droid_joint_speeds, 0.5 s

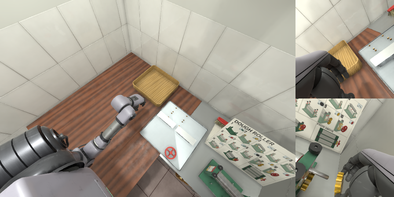R joints -12 45 79 43 -34 11, 398 -599 114, 1 4 -100, 96 -27 -1, 37, tips 14 19 124, 23 74 126, 5 68 125, -11 41 62, -27 38 56. L joints -15 6 125 4 -74 4, 390 291 218, 0 0 -100, -100 0 0, 33, tips 15 -23 124, 23 -71 126, 5 -71 126, -11 -40 66, -27 -37 59. Torso joints 746. Base. Head 43 63. Camera 206 43 939, 33 31 -89, 68 -73 0

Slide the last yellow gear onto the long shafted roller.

[0.16, 0.13, -0.31, 1.17, -0.12, -0.66, 0.79, -0.002, 0.005, 0.001, 0.000, -0.003, 0.000, 0.000, -0.002, -0.001, 0.000, 0.002, -0.006, 0.000, 0.002, -0.005, 0.00, 0.00, 0.00, 0.00, 0.00, 0.00, 0.65, 0.000, 0.000, 0.000, 0.000, 0.000, 0.000, 0.000, 0.000, 0.000, 0.000, 0.000, 0.000, 0.000, 0.000, 0.000, 0.000, 0.000, 0.000, 0.000, 0.00, 0.00]
